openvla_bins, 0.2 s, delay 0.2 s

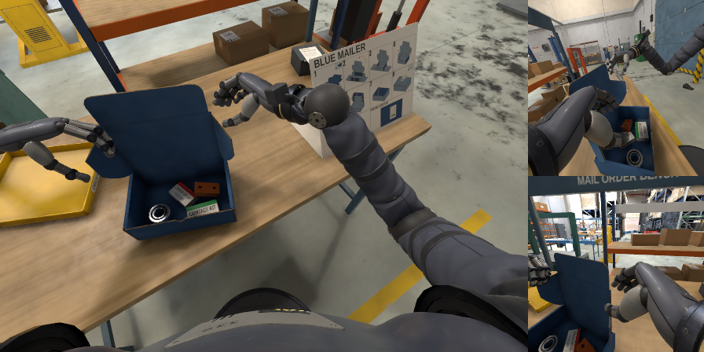R -86 -138 491, -74 36 57, -34 -93 15, 35, tips 15 22 125, 21 72 125, 4 72 125, -12 73 121, -27 75 109. L -331 -24 450, 59 58 56, -69 72 -2, 53, tips 15 -14 124, 21 -81 126, 4 -82 125, -12 -82 122, -28 -84 109. Base. Head -5 57. Camera 1428, 0 -54 -84

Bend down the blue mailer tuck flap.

111 123 108 139 154 129 94 128 128 128 128 128 128 128 128 128 128 128 128 128 128 128 112 121 130 115 141 106 144 128 128 128 128 128 128 128 128 128 128 128 128 128 128 128 128 128 128 128 128
